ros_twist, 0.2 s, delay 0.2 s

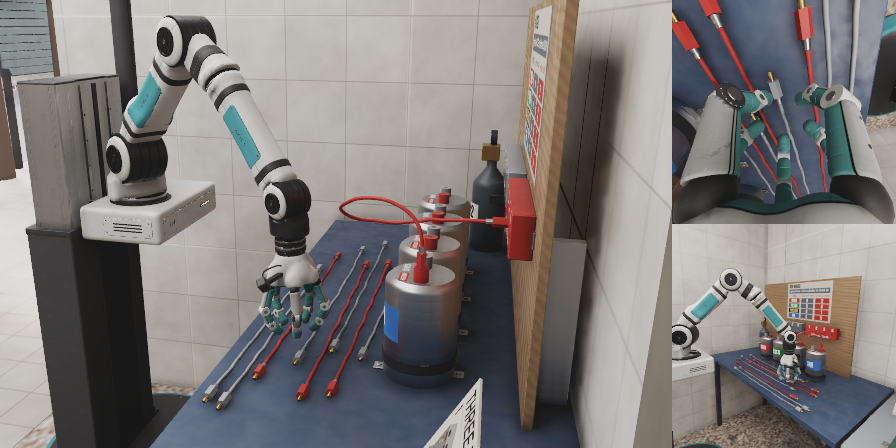R 530 -268 72, 5 0 -100, -36 93 -2, 53, tips 0 -35 147, 33 -11 146, 20 28 147, -21 28 147, -33 -11 147. Base. Camera 868 -1380 635, -21 93 -29, 97 23 0

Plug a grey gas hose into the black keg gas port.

twist: {linear: {x: 0.064, y: 0.003, z: -0.079}, angular: {x: 0.00, y: 0.00, z: -0.02}}
gripper: {position: 0.054}
thumb: {thumb_x: 0.000, thumb_y: 0.000, thumb_z: 0.000}
index: {index_x: 0.000, index_y: 0.000, index_z: 0.000}
middle: {middle_x: 0.000, middle_y: 0.000, middle_z: 0.000}
ring: {ring_x: 0.000, ring_y: 0.000, ring_z: 0.000}
little: {little_x: 0.000, little_y: 0.000, little_z: 0.000}
cmd_vel: {linear: {x: 0.000, y: 0.000}, angular: {z: 0.00}}
